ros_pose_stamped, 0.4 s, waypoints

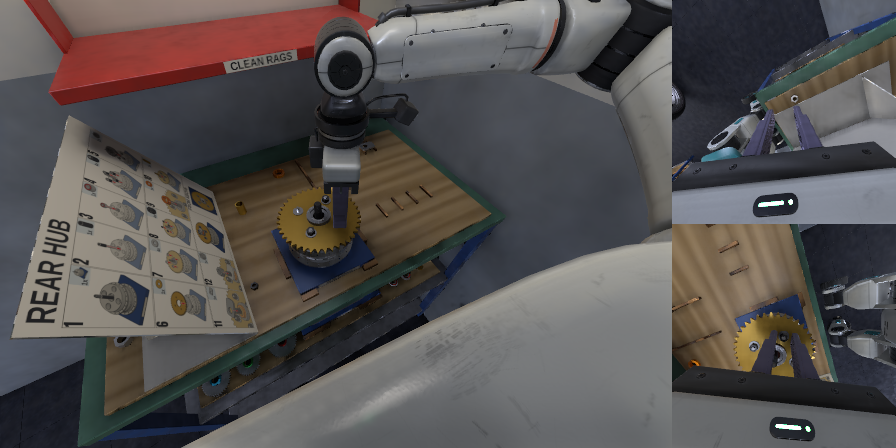R 413 -159 145, 0 0 -100, -91 41 0, 26. L 376 332 224, -3 -10 -99, 97 -25 0, 36. Base. Head -24 52. Camera 139 -30 501, 57 -25 -79, -40 -92 0
right_pose: {position: {x: 0.4130, y: -0.1592, z: 0.1453}, orientation: {x: 0.542, y: -0.840, z: 0.000, w: 0.000}}
right_gripper: {position: 0.0259}
left_pose: {position: {x: 0.3761, y: 0.3322, z: 0.2241}, orientation: {x: 0.790, y: 0.610, z: -0.042, w: 0.031}}
left_gripper: {position: 0.0360}
base: {forward: 0.0000, left: 0.0000, turn_left: 0.000}
head: {pan: -0.415, tilt: 0.904}

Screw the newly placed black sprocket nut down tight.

right_pose: {position: {x: 0.4131, y: -0.1596, z: 0.1448}, orientation: {x: 0.852, y: -0.524, z: 0.001, w: -0.001}}
left_pose: {position: {x: 0.3761, y: 0.3322, z: 0.2240}, orientation: {x: 0.790, y: 0.611, z: -0.042, w: 0.031}}
base: {forward: -0.0001, left: 0.0000, turn_left: 0.000}
head: {pan: -0.413, tilt: 0.904}
